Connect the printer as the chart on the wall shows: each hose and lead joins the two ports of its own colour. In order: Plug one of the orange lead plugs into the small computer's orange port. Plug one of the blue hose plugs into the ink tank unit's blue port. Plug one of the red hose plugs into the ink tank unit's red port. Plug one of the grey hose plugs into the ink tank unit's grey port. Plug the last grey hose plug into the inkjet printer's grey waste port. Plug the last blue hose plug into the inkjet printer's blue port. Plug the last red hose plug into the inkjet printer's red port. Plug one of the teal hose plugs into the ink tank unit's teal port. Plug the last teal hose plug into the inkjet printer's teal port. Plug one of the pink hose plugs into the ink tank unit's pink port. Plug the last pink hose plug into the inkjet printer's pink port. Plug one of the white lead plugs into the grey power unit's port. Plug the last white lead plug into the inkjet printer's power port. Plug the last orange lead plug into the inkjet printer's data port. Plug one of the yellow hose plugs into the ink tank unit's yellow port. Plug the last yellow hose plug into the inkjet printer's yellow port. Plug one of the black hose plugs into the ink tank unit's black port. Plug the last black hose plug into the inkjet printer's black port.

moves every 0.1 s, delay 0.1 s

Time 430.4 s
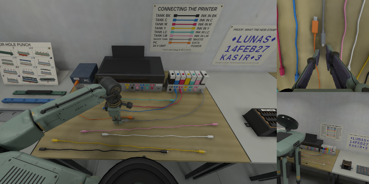C545 R473639334500600500502500400017e413571266 E500545

R521500500e505496517
R521500500
R521500501
R519500501
R512500500
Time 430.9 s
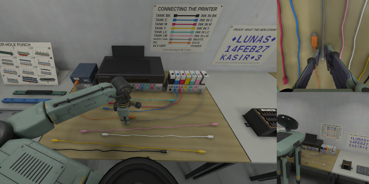C545 R485639334500600500502500400017e416571274 E500545

R504500500
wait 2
R499501500
R499501500500500500483
R499502500
hold
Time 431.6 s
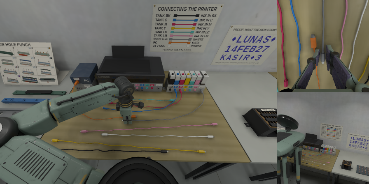C545 R486639334500600500502500400017e416571277 E500545

hold
hold
hold
hold
hold
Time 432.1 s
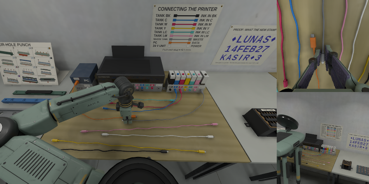C545 R486639334500600500502500400011e416571277 E500545

hold
hold
R501484502500503500500
R504467505500508500500
R515461513500520500500e511480520
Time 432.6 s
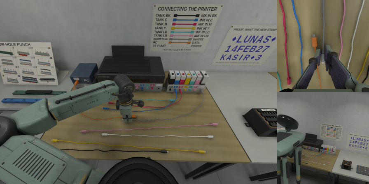C545 R487634334500600500499500400011e417570277 E500545

R528463523500532500500
R535477528500538500500
R536491529500539500500
R536496530500540500500e528503544
R535497529500540500500e529502540
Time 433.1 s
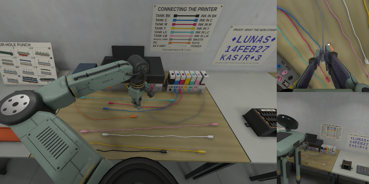C545 R503621347500600500440500420011e426565295 E500545

R535497529501539500500e529503536
R536498530501539500500e532504535
R540498533501539500500e538504536
R543499537501537499500e542503535
R541508539501527499500
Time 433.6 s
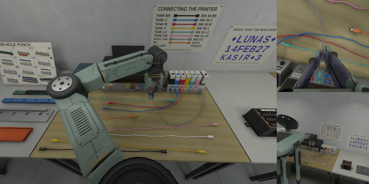C545 R523619364500600499402500481011e444567316 E500545

R535517538501515500500
R522522530
R508521518502501500500
R501513508
R499504502
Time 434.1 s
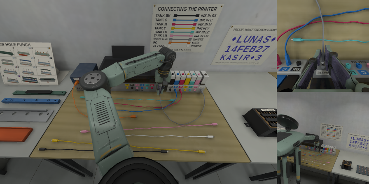C545 R536629380500600500400500502011e462572328 E500545

hold
hold
R499500502500499500500
R499500503500498500500
R500500504
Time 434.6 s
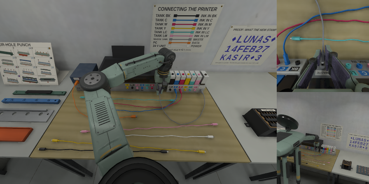C545 R535629380500600500400500501011e461573328 E500545

R500500505
R500500506
R500500508
R500500509
R500500510
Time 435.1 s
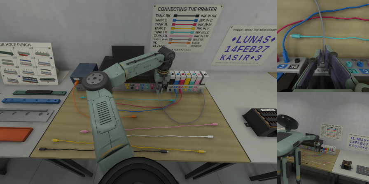C545 R536629382500600499400500500011e463573329 E500545

hold
hold
R499500501e498496499
R499500499
R499500498
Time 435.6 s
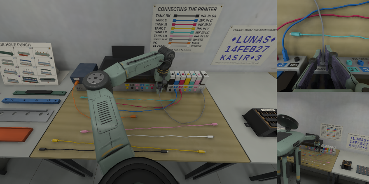C545 R536629383500600500400500500011e464573329 E500545

hold
hold
R500499499
R500499500499499500511
hold
hold
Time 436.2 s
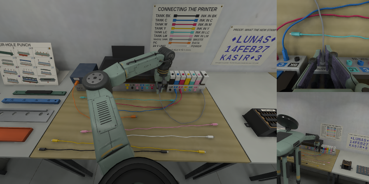C545 R536629383500600500400500499013e463572329 E500545

hold
hold
hold
R500490500
R497479498500500500528
R483476489500498500500
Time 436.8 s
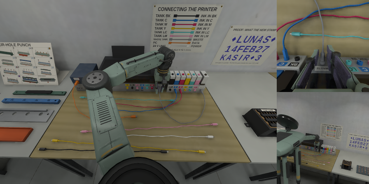C545 R536627383500600500400500499022e463572329 E500545

R467479479500495500500e468486481
R451488477500486500500
R441497478500476500500
R438503480499469500500e453501462
R437504481499465500500e457498459
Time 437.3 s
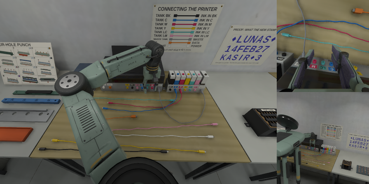C545 R516618374500600501402500478050e445567317 E500545

R437503481499463500500e461499457
R438503481499461500500e465498455
R437503481499461500500e469498454
R436504481499462500500e473500454
R436505480499465500500e477503455
